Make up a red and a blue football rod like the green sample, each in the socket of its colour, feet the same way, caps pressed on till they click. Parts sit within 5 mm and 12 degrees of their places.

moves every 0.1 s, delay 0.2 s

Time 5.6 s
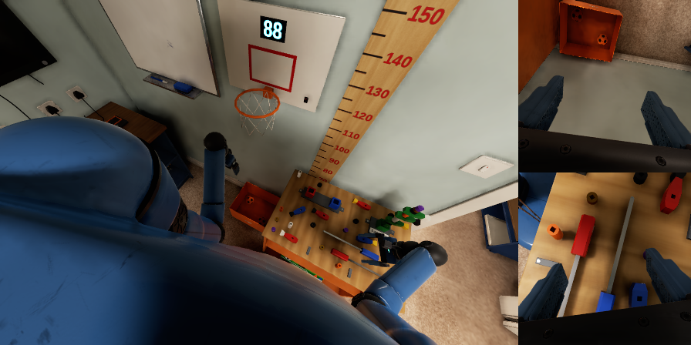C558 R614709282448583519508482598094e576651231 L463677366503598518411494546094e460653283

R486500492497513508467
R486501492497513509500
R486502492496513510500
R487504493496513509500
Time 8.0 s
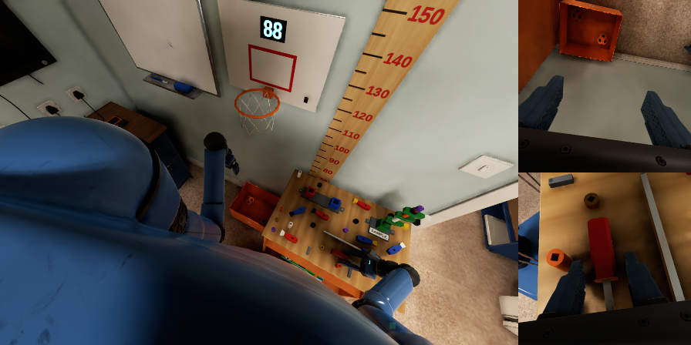C558 R603731275438571534547500588048e575651227 L464677366503598518411494546094e460653283

R500499500500500500465
hold
hold
hold
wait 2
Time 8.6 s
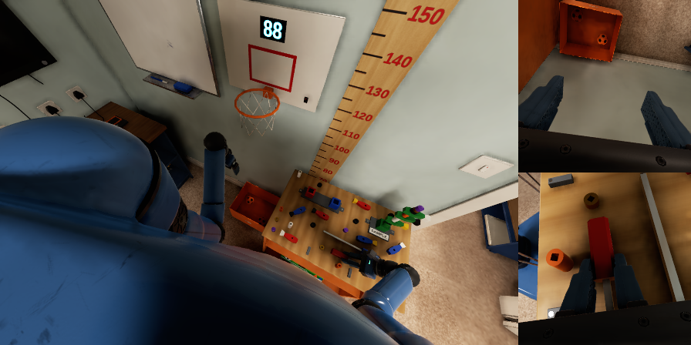C558 R602731275438571534547500588025e575651227 L463677366503598518411494546094e460653283

R501486500
R500474501500499499500
R495475505499496495500
R491480509498494490500
R488486512499492487500
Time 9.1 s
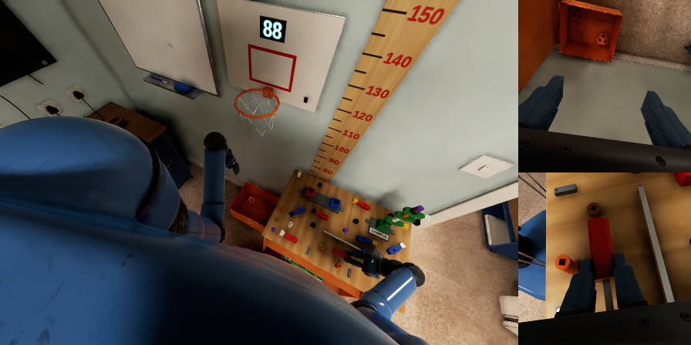C558 R602725276439572533546499589025e572652226 L463677366503598518411494546094e460653283

R487490514500491485500
R487491514500491485500
R488490514501491485500
R490490515502491484500
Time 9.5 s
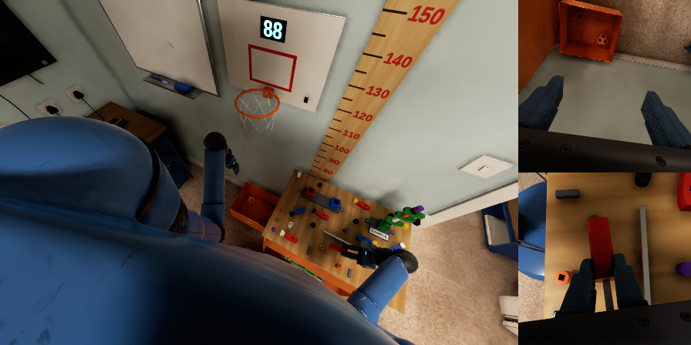C558 R597719281452584524533492594025e562654223 L464678366503598518411494546094e460653283

R492491515503491484500
R494492516503491485500
R497493518503491486500
R499494520503490486500
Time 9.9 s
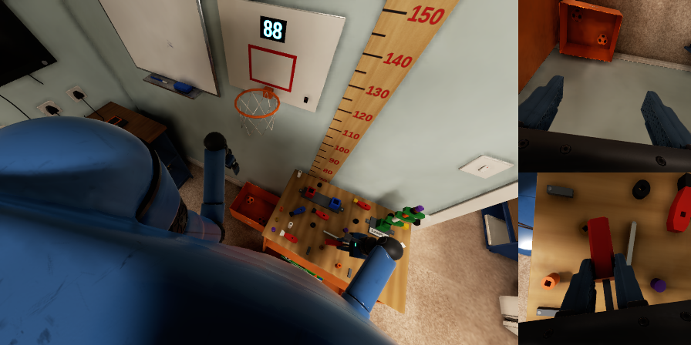C558 R593715288471593521517483597025e555654219 L464677366503598518411494546094e460653283

R500495521504490485500
R501495523504489485500
R501496524503489486500
R502496526504489486500
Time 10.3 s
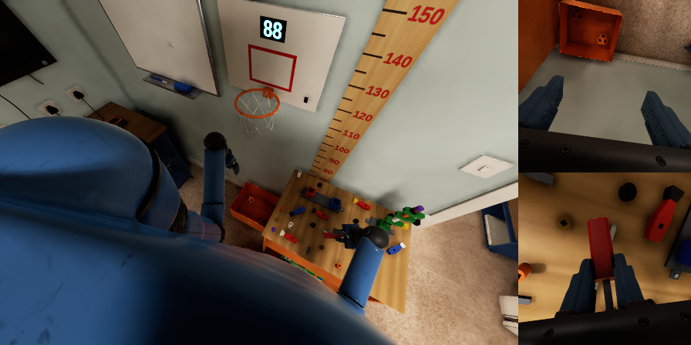C558 R593713297489597523497477597025e554654217 L463677366503598518411494546094e460653283

R501496527504489486500
R500496528503488487500
R500496529503488487500
R499495531504488487500
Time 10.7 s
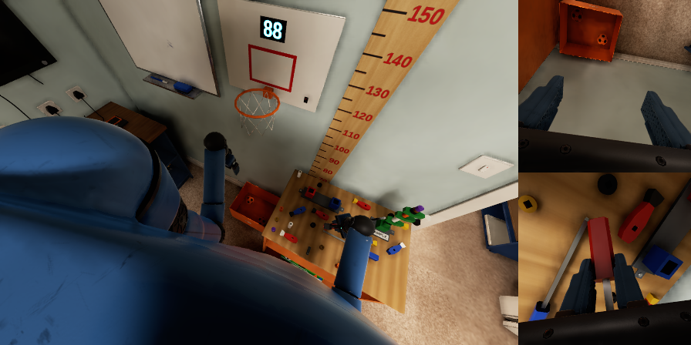C558 R593711309506596527475475594025e556654220 L464677366503598518411494546094e460653283

R497495531504488487500
R495494531504488487500
R493494531503487487500
R491493531503487487500
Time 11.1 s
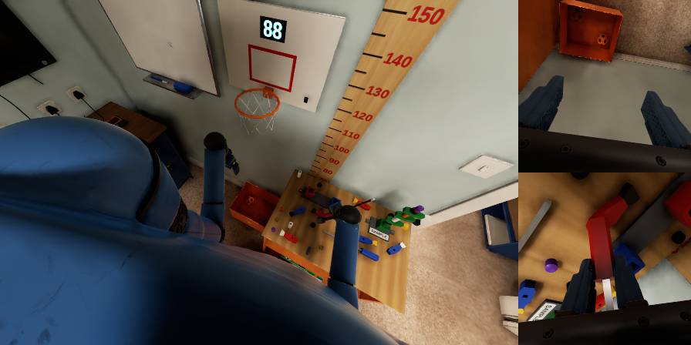C558 R592709323519592535454477586025e557654225 L463677366503598518411494546094e460653283

R489492531504487488500
R486491532505487488500
R484491531504487488500
R482491530504487488500
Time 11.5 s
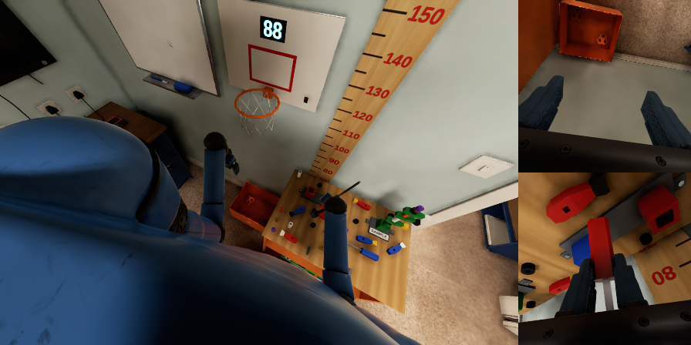C558 R588707337528585544434484573025e558653231 L464678366503598518411494546094e460653283

R480492530504487488500
R479493528504488489500
R480495523504489491500
R484500517503491493500
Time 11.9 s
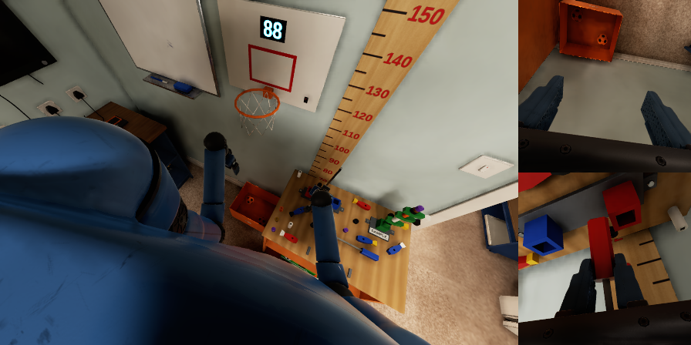C558 R579703350534576555419494558025e556652237 L464677366503598518411494546094e460653283

R488504511502494495500
R494502505501497498500
hold
hold
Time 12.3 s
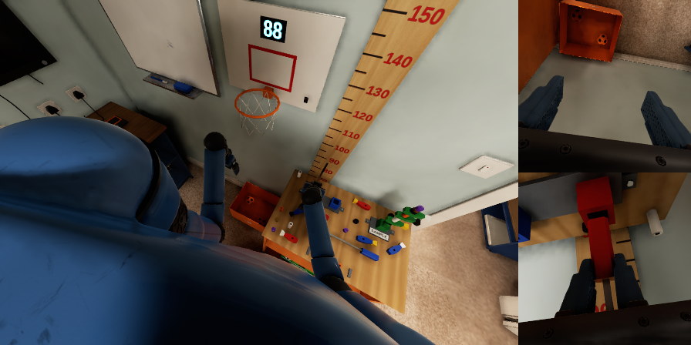C558 R573704357534571562412500548025e555651241 L464678366503598518411494546094e460653283

hold
hold
hold
R501503500502499499500
R501506501503498498500
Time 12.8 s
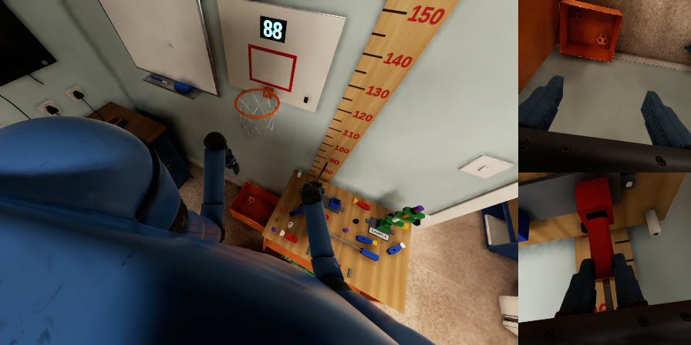C558 R573704357534571562412500547025e555651241 L464677366503598518411494546094e460653283

R501510500
R501511500
R500507500501500500500
hold
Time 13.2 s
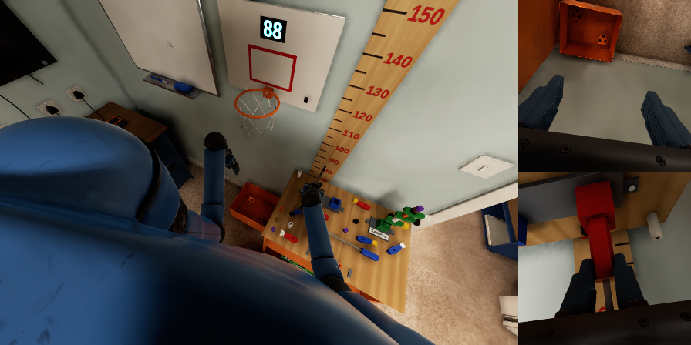C558 R574707358534568565411501546025e555651241 L463677366503598518411494546094e460653283

hold
hold
R499508499
R499516499
R499517499
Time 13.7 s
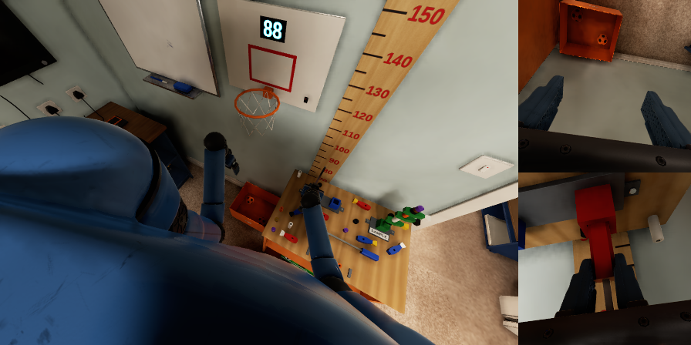C558 R574708358534568565411500546025e555651241 L463678366503598518411494546094e460653283

R499515498498500501515
R499514498499499500500
R500514498
hold
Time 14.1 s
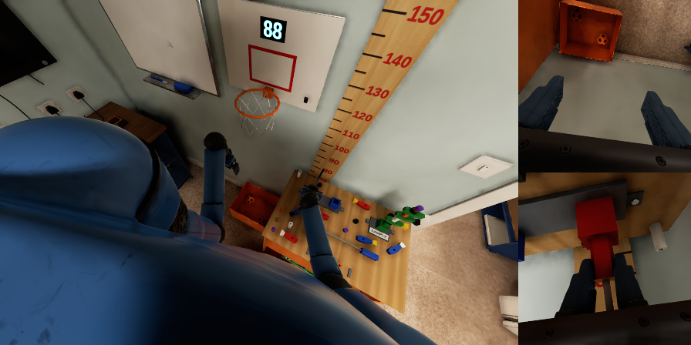C558 R574714358534568565411500547025e555651244 L464677366503598518411494546094e460653284

hold
hold
R499499499
hold
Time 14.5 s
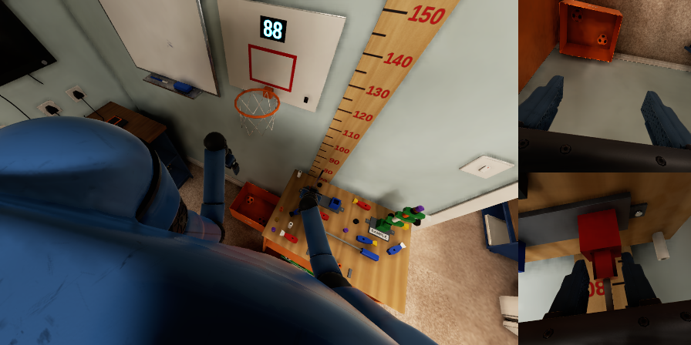C558 R574717357534568565411501546040e555650244 L463678366503598517411494546094e460653283

hold
hold
hold
hold
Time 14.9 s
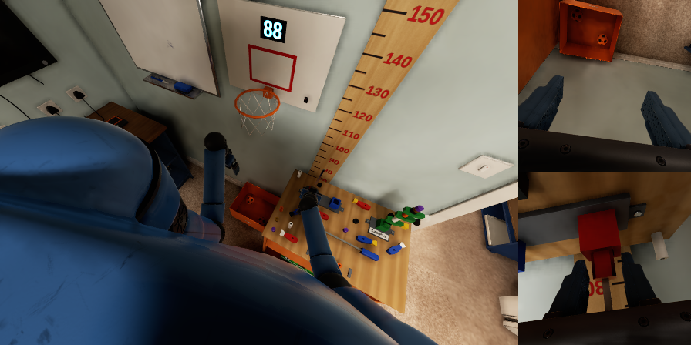C558 R573717358534568565411501546040e555650244 L464677366503598518411494546094e460653283

hold
hold
hold
hold
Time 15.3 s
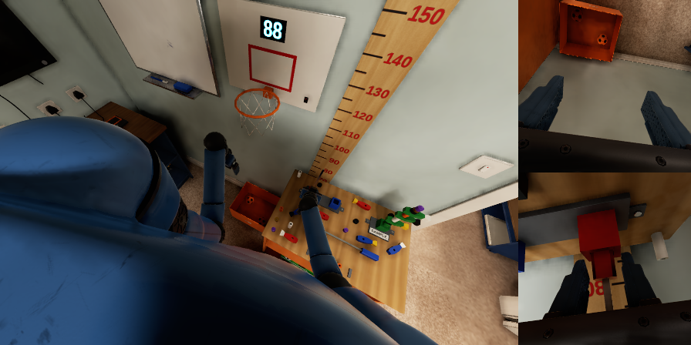C558 R573717357534568565411501546040e555650244 L464677366503598518411494546094e460653283

hold
hold
hold
hold
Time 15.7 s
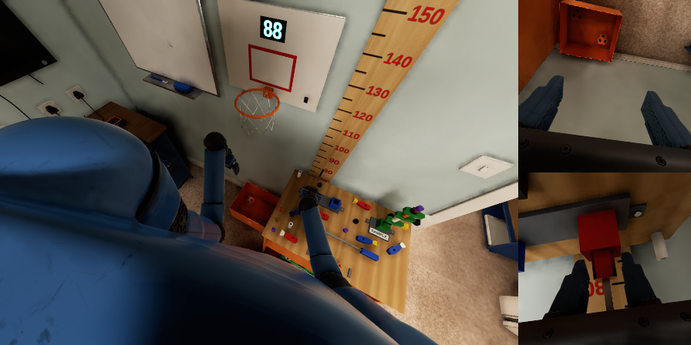C558 R573717357534568565411501546040e555650244 L464678366503598518411494546094e460653283

hold
hold
R495493490 L511501508500505499460
R492487480 L522502516501509498460
R503483476498503501500 L524502517501510498460
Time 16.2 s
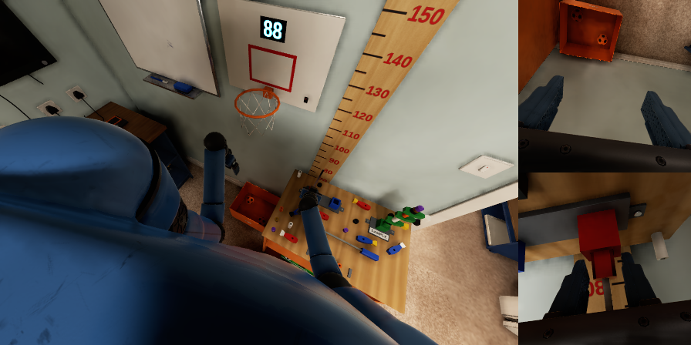C558 R573717357534568565411501546040e555650244 L464678367503598517412495547094e460653283

R520481477496506502500 L520501513501508499500
R535481480495507502500 L512500507500505499460
R543482482494507503500 L503500502500502499473
R545482482494507504500 L500500500
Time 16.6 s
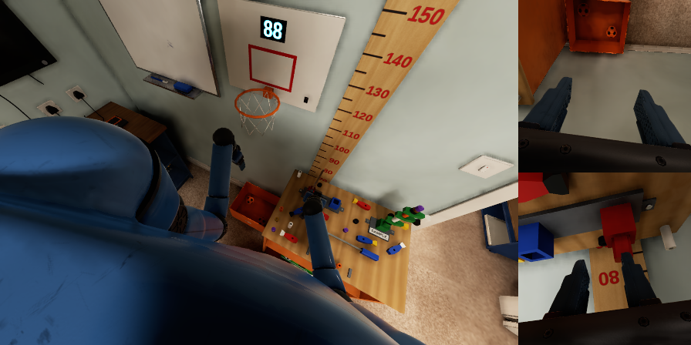C558 R578709347536571560414501551040e555653234 L473679373508598518419496558068e462652289

R544481480495506505500
R542479477495504506500
R539478475495503506500
R536476473496502506500
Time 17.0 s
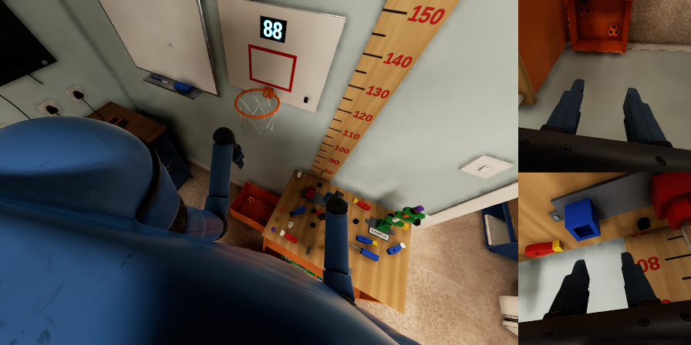C558 R597701338536579551419499558040e558653231 L474679373509598518419497559048e462652290

R534475472497500506500
R531473471498498506500
R527471469500496505500
R524469468501494504500
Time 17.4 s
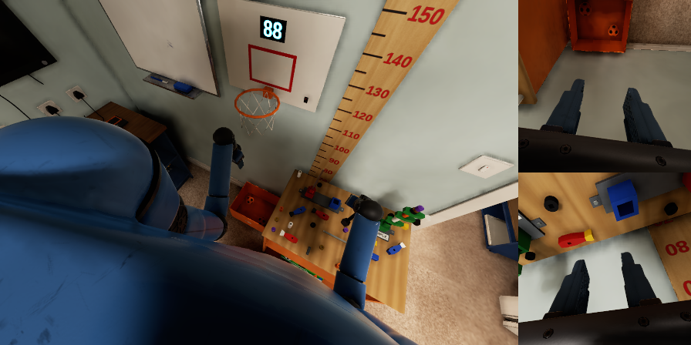C558 R613690326528584546419494559040e560653229 L474679373509598518419497559048e462652290

R521468467501493503500
R518467466502492502500
R514466466503490501500
R511465465504489499500
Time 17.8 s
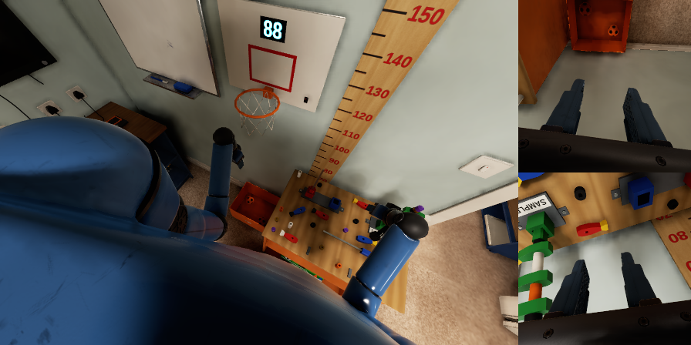C558 R623676312518585550415489551040e562653227 L474679374509598518419497559048e462652290

R508465464504488497500
R503466463504487496500
R500467463504487494500
R498470464503487493500
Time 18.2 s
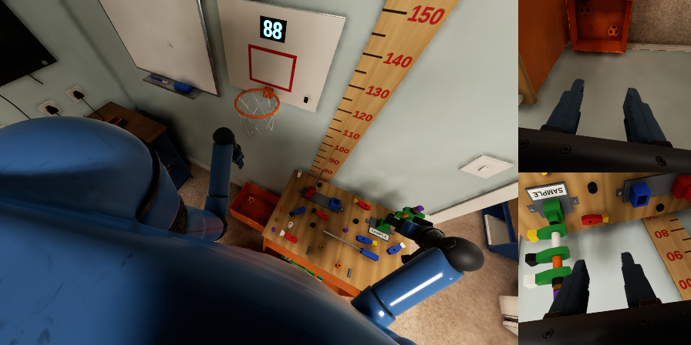C558 R627661296510581558407488534040e563653224 L474679373509598518419497559048e462652290

R496473467502488493500
R495480475502490494500
R495487483501493495500
R497493491500496498500
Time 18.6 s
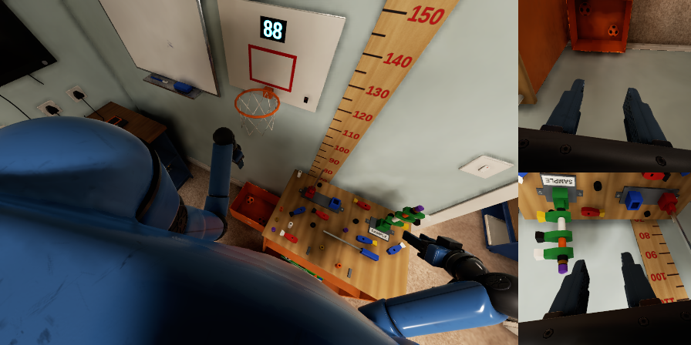C558 R626648281507577563401497515040e564653222 L474679374509598518419497559048e462652290

hold
R501500500500500500500
hold
R500500500
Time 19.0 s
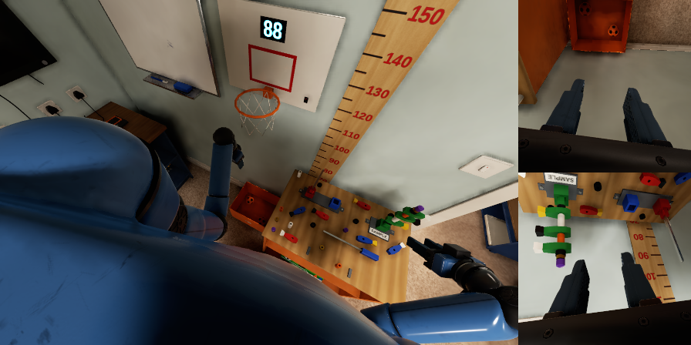C558 R625645277506577564400500510040e564653222 L474679374509598518419497559048e462652290

R500502500 L500502500
R500507500e500508500 L500507500e500508500
R500513500e501515500 L500513500e500515500
R500517500e501519500 L500517500e500519501
R500521500e499520500 L500521500e500520500
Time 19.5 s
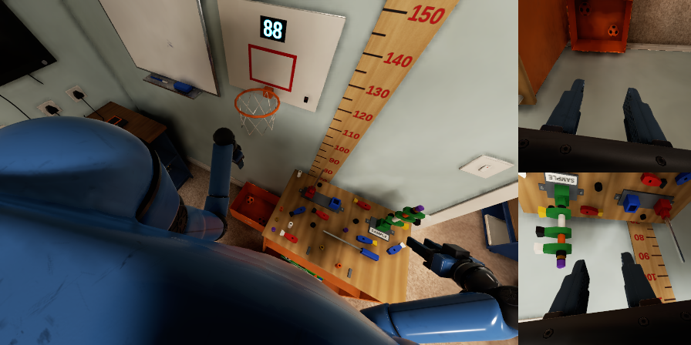C558 R625646277507577564400500510040e564654222 L474679374509598518419497559048e462652290

R500526500e496521499 L500525500e500521498
R500525500e496521499 L500525500e500521498
R499521500e499520500 L499521500e500520499
R500519500e500520500 L499519499e500520500
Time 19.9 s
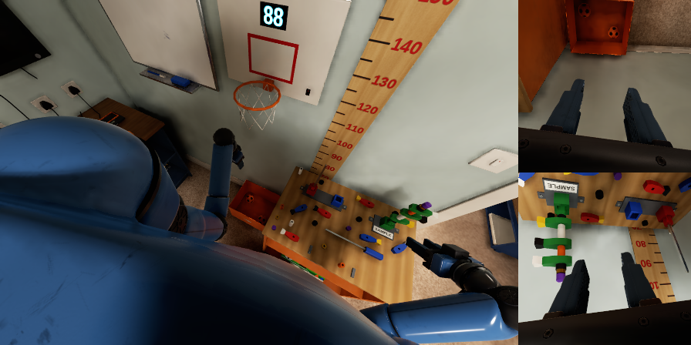C558 R625647277506577564401500510040e563654221 L474680373509598518419497559048e462652289

R500519500e500520500 L500520500e500520500
R500518500e501520500 L501519500e500520500
R500519500e500520500 L500519500e500520500
R500519500e501520500 L500519500e500520500
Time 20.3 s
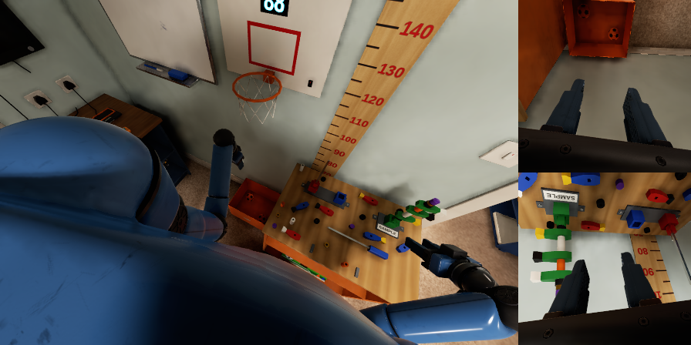C558 R625647277506577564401500510040e563654221 L474680374509598518419497559048e462652289

R500520499e500520500 L500520500e500520500
R500519500e501520500 L500519500e500520500
R500519500e500520500 L500519500e500520500
R500520500e500520500 L500519500e500520500
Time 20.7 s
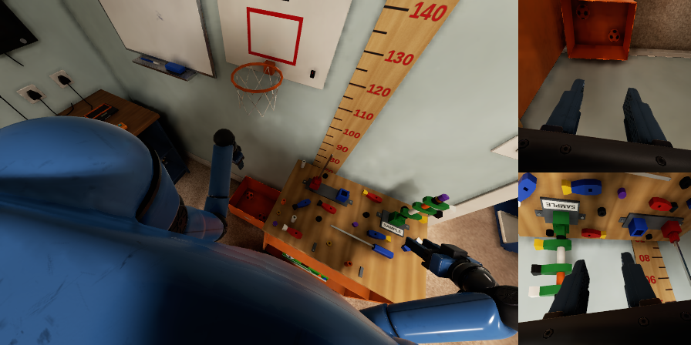C558 R625647277506577564400500510040e563654221 L474680374509598518419497559048e462652289

R500520500e500520500 L500519500e500520500
R500519500e501520500 L500519500e500520500
R500519500e501520500 L500519500e500520500
R500520499e500520500 L500520500e500520500
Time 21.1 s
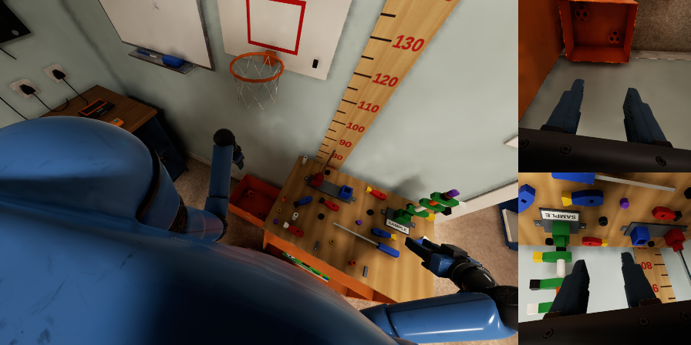C558 R625647277506577564400500510040e563654221 L474680374509598518419497559048e462652289

R500519499e500520500 L500520500e500520500
R500519500e501520500 L500519499e500520500
R500517500e502520501 L500516499e500520501
R500512500e505518501 L500512500e500518502
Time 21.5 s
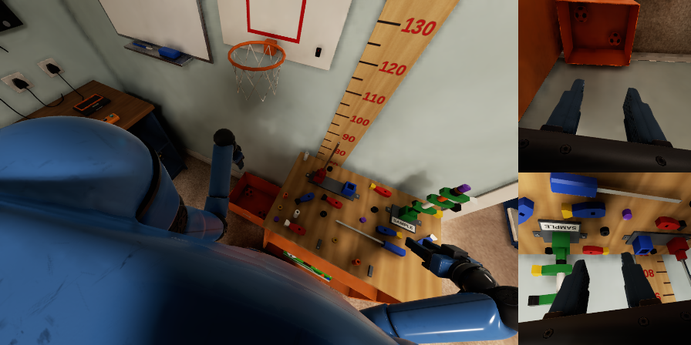C558 R625647277506577564400500510040e563654221 L474680374509598518419497559048e462652289

R500506500e503511501 L500507501e500511502
hold
hold
L509492499502500500500
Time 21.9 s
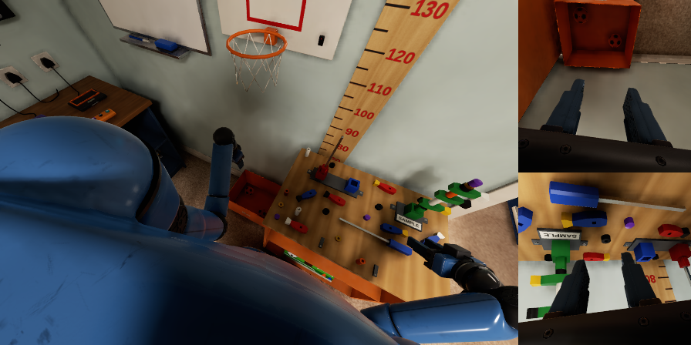C558 R625645277506577564401500510040e565653222 L474678374509598518419497559048e462652290

L521483499505500500500
R500501500 L532476499506502499500
L540472498507503498500
L544471498508504497500
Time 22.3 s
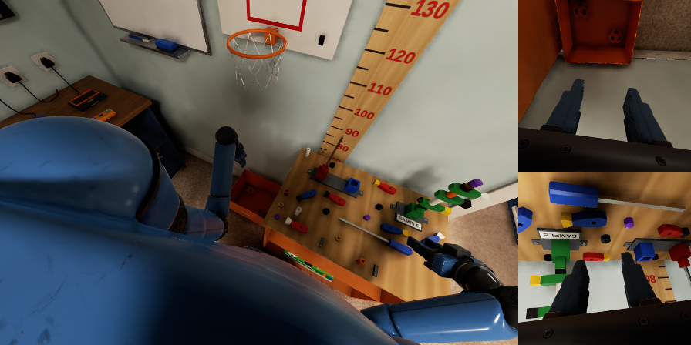C558 R625645277507577564400500510040e565653222 L478675374509597521419494559048e463652290

L545472497507505496500
L547475497506507495500
L548479498505509495500
L550483499503512496500
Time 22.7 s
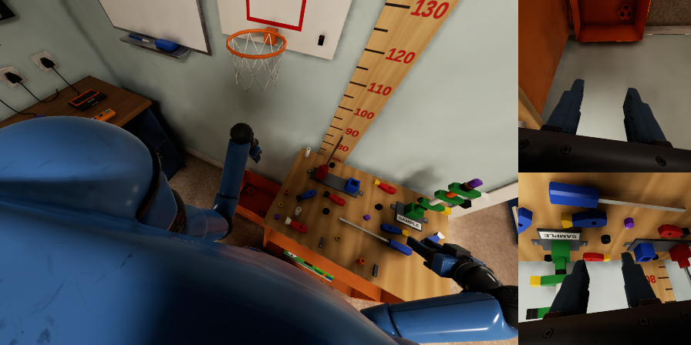C558 R625645277506577564400500510040e564653222 L497662373514594531422491562048e467651291

L552487500502513497500
L552491501502515497500
L552494502501517497500
L551498503500518498500
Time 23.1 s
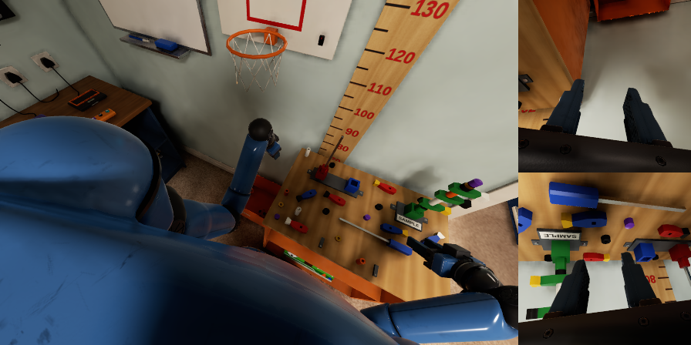C558 R625645277507577564401500510040e564653222 L519654372524591533433491574048e474649296

L549501504500518499500
L546504505499518499500
L543506506498518499500
L541507506498518499500
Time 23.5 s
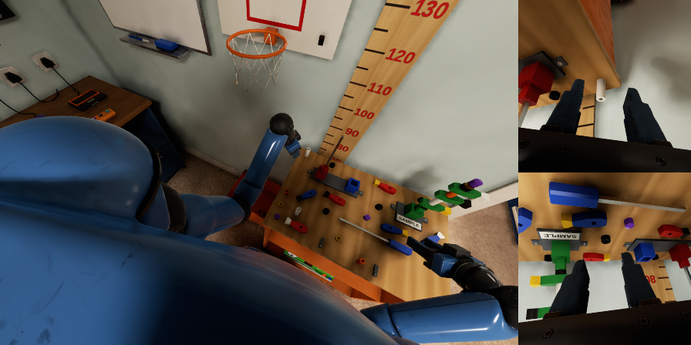C558 R625645277507577564401500510040e564653222 L542653373534590526455492589048e483644303

L540507505499518499500
L539507503499517499500
L539507501498517498500
L539507499498518498500
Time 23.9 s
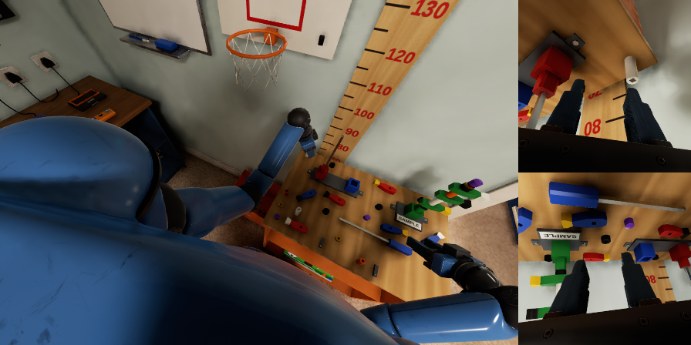C558 R625645277507577564401500510040e564653222 L560656376541590513481495598048e492637311

L538508497498518497500
L535509495498516497500
L530509494498514497500
L521511495499510497500
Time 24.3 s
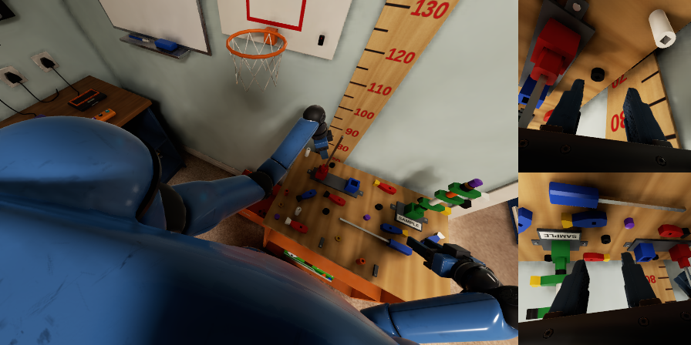C558 R625645277506577564401500510040e564653222 L578659375545589499507498600048e501628318

L512512496499506498500
L505508498
hold
hold
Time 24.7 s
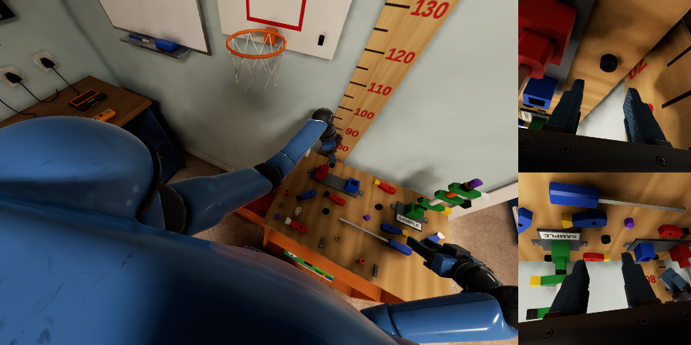C558 R625645277506577564401500510040e564653222 L588664373547588489523500597048e507621321

hold
L500500500
L502504500499501497500
L507510499498502492500
L509518499497502489500
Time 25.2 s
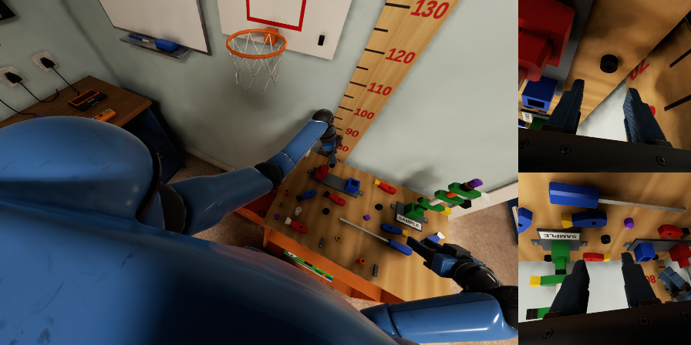C558 R625645277506577564400500510040e564653222 L589665373548587489524500597048e507621321

L510524500497501488500
L507525500498500490500
L503522500499500494500
L501515500499499497500
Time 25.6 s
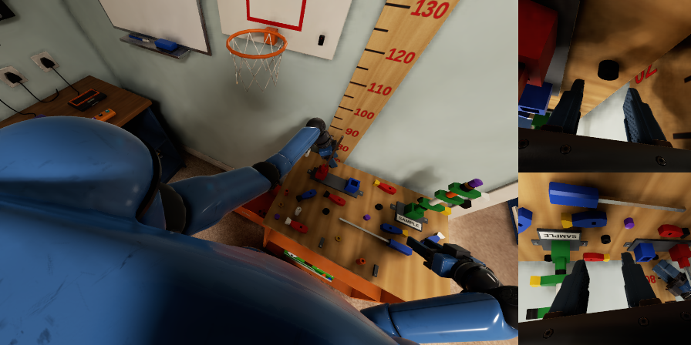C558 R625645277506577564400500510040e564653222 L593674372560578484526500597048e505622322

L500506500
hold
hold
L500500500500500500460
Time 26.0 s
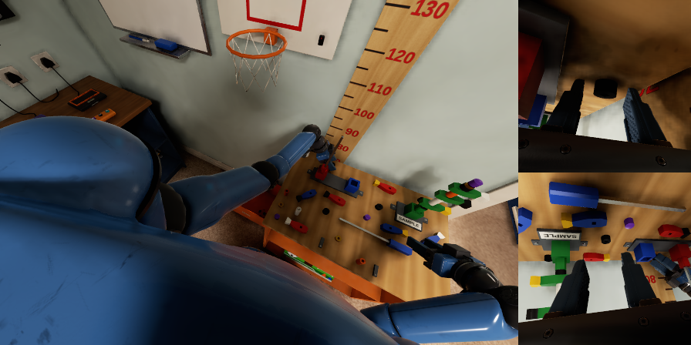C558 R625645277506577564400500510040e564653222 L593679373564575483525500597048e505622322

L500500500500500500460
L500499500500500500460
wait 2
L500500500500500500463
hold
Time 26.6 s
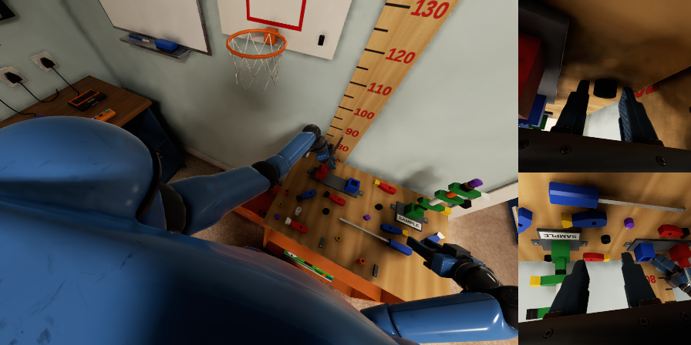C558 R625645277506577564400500510040e564653222 L593679373564575483525500597030e505622322

hold
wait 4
L500487500
L499472500
L496460500
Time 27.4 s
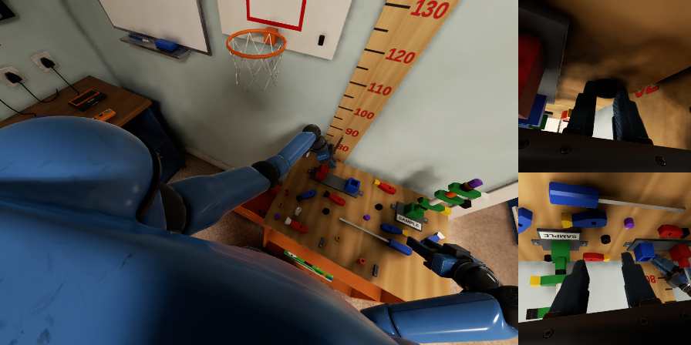C558 R625645277506577564400500510040e564654222 L593679373564575483525500597023e505622322

L491453501500499500500
L486449501500498500500
L483450500500497501500
L481451502500496501500
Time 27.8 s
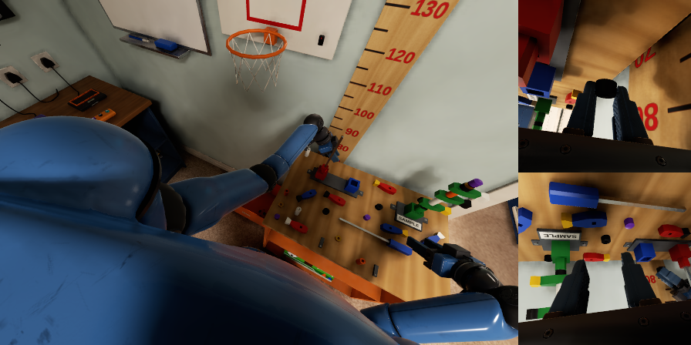C558 R625645277506577564400500510040e564653222 L591663373564576485524500597023e503624321

L482450505500495501500
L487450509500494502500
L492450511501492502500
L495450502501489501500
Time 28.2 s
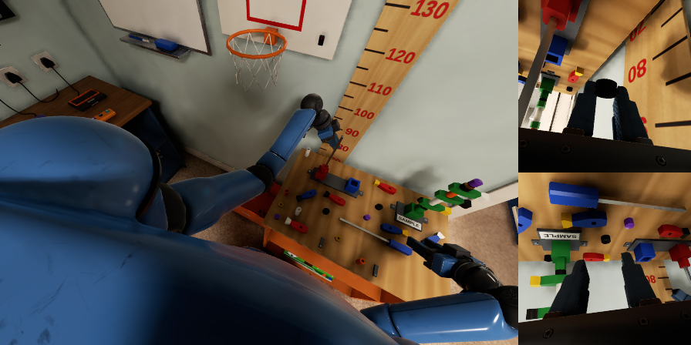C558 R625645277506577564400500510040e564653222 L583641374564576489518499598023e500625322

L496452490501486501500
L495456478501484500500
L494462470500483499500
L492471469499484498500
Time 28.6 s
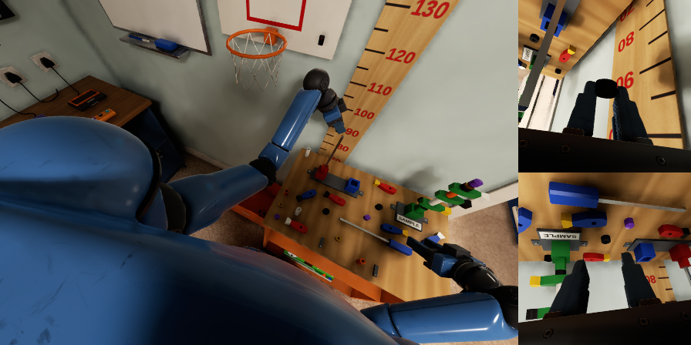C558 R625645277506577564400500510040e564653221 L580619374563578501501498600023e503621324

L491481472499486497500
L492495479499490498500
L494505486499494499500
L497505494
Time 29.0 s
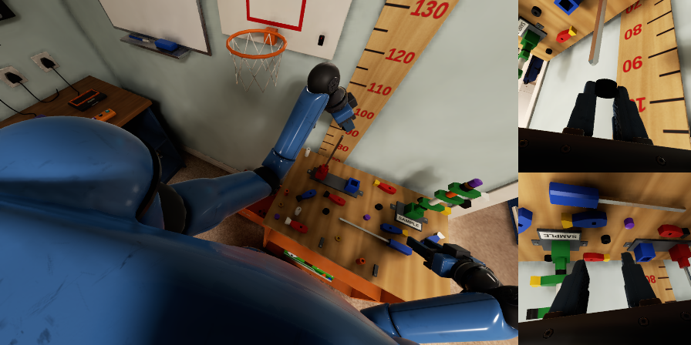C558 R625645277506577564400500510040e564654222 L577606362563576516477498597023e506625318

hold
hold
L500505499
L500511498
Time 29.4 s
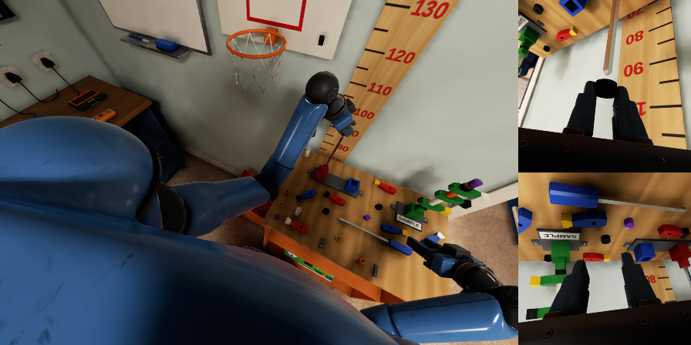C558 R625645277506577564400500510040e564653222 L575607358563576519471500596023e505628314

L500515499500500499500
L500515500
L500510500
hold
